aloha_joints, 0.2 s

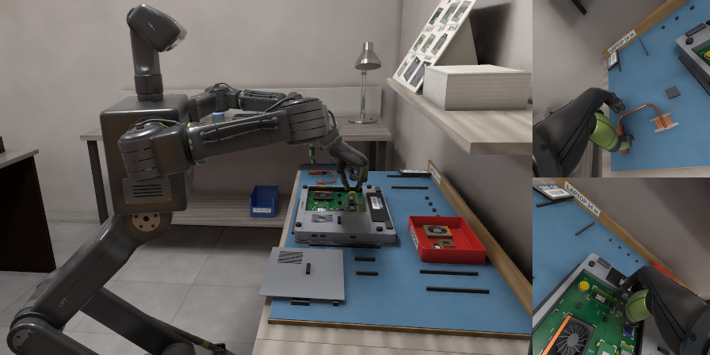R joints 100 3 -102 83 63 -82 98, 544 54 79, 1 0 -100, 97 -24 1, 3, tips 13 34 124, 18 60 126, 6 43 74, -10 40 66, -22 40 57. L joints 96 69 -97 105 67 -60 43, 525 345 77, -1 1 -100, -100 0 1, 51, tips 15 -14 125, 24 -80 125, 6 -81 125, -10 -40 66, -21 -39 59. Torso joints 315. Base. Camera 206 -1072 485, 8 95 -31, 100 -9 -3
[1.678, 1.207, -1.697, 1.831, 1.172, -1.042, 0.744, 0.54, 0.015, -0.014, 0.125, 0.024, -0.080, 0.125, 0.006, -0.081, 0.125, -0.010, -0.040, 0.066, -0.021, -0.039, 0.059, 1.739, 0.058, -1.785, 1.449, 1.101, -1.436, 1.706, 0.03, 0.013, 0.034, 0.124, 0.018, 0.060, 0.126, 0.006, 0.043, 0.074, -0.010, 0.040, 0.066, -0.022, 0.040, 0.057, 0.315, 0.000, 0.000, 0.000]

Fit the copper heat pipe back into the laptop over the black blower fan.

[1.668, 1.133, -1.728, 1.666, 1.280, -0.923, 0.534, 0.34, 0.015, -0.023, 0.125, 0.023, -0.068, 0.125, 0.006, -0.069, 0.125, -0.010, -0.040, 0.066, -0.021, -0.039, 0.059, 1.759, 0.206, -1.800, 1.618, 1.088, -1.435, 1.728, 0.01, 0.014, 0.034, 0.124, 0.017, 0.058, 0.126, 0.006, 0.044, 0.075, -0.010, 0.040, 0.066, -0.022, 0.040, 0.058, 0.316, 0.000, 0.000, 0.000]
